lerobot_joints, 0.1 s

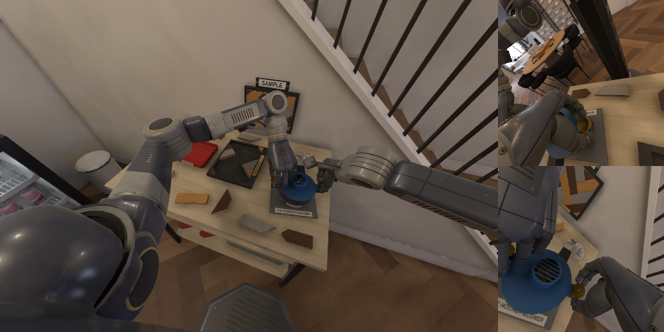R joints 37 96 -93 108 60 -71 71, 501 -87 113, 0 0 -100, 99 13 0, 29, tips 15 25 124, 24 69 125, 6 69 125, -10 40 66, -22 39 59. L joints 21 86 -82 63 120 -101 -97, 468 65 114, 0 0 -100, 80 60 0, 29, tips 15 -25 125, 24 -69 125, 6 -69 126, -10 -41 65, -22 -39 60. Torso joints 495. Base. Head 20 47. Camera 109 27 556, 64 24 -73, 34 -94 0
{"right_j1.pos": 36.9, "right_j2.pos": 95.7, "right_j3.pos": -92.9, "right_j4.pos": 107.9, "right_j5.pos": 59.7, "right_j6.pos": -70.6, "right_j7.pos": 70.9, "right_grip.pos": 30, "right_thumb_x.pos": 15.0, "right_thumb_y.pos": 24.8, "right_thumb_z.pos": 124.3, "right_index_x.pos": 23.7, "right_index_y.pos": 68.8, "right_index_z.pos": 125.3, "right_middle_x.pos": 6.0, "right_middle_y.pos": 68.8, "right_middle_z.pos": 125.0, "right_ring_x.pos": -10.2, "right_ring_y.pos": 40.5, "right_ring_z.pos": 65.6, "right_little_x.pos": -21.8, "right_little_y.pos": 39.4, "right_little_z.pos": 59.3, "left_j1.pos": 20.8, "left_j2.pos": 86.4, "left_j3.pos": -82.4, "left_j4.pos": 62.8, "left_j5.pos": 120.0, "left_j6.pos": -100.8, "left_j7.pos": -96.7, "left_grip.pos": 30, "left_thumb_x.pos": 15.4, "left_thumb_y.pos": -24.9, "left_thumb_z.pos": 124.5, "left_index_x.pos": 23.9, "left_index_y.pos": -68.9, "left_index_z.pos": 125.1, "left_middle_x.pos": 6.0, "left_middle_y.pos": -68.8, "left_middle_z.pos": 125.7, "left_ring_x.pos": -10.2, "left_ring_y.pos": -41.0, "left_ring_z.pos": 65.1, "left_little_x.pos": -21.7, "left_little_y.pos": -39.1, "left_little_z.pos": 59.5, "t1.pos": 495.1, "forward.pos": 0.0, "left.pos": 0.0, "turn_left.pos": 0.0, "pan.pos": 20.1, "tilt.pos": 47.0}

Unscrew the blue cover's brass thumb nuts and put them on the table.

{"right_j1.pos": 28.3, "right_j2.pos": 96.2, "right_j3.pos": -93.5, "right_j4.pos": 105.1, "right_j5.pos": 58.0, "right_j6.pos": -85.9, "right_j7.pos": 93.1, "right_grip.pos": 21, "right_thumb_x.pos": 15.0, "right_thumb_y.pos": 29.8, "right_thumb_z.pos": 124.3, "right_index_x.pos": 23.7, "right_index_y.pos": 64.7, "right_index_z.pos": 125.3, "right_middle_x.pos": 6.0, "right_middle_y.pos": 65.7, "right_middle_z.pos": 124.9, "right_ring_x.pos": -10.2, "right_ring_y.pos": 40.5, "right_ring_z.pos": 65.7, "right_little_x.pos": -21.6, "right_little_y.pos": 39.4, "right_little_z.pos": 59.4, "left_j1.pos": 13.4, "left_j2.pos": 88.7, "left_j3.pos": -85.7, "left_j4.pos": 55.5, "left_j5.pos": 119.6, "left_j6.pos": -110.5, "left_j7.pos": -115.0, "left_grip.pos": 20, "left_thumb_x.pos": 15.4, "left_thumb_y.pos": -29.9, "left_thumb_z.pos": 124.5, "left_index_x.pos": 23.9, "left_index_y.pos": -65.5, "left_index_z.pos": 125.1, "left_middle_x.pos": 6.0, "left_middle_y.pos": -62.7, "left_middle_z.pos": 125.7, "left_ring_x.pos": -10.3, "left_ring_y.pos": -40.3, "left_ring_z.pos": 65.9, "left_little_x.pos": -21.5, "left_little_y.pos": -39.3, "left_little_z.pos": 58.9, "t1.pos": 495.6, "forward.pos": 0.0, "left.pos": 0.0, "turn_left.pos": 0.0, "pan.pos": 20.0, "tilt.pos": 47.0}
